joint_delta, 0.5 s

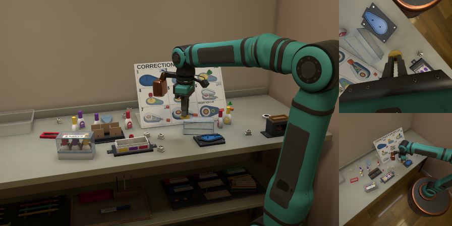R joints -1 -13 115 0 77 -34, 523 8 130, 0 1 -100, -57 82 1, 11. Camera -515 823 661, 76 -54 -37, -58 -81 -1

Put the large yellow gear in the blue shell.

R607469590496440389489
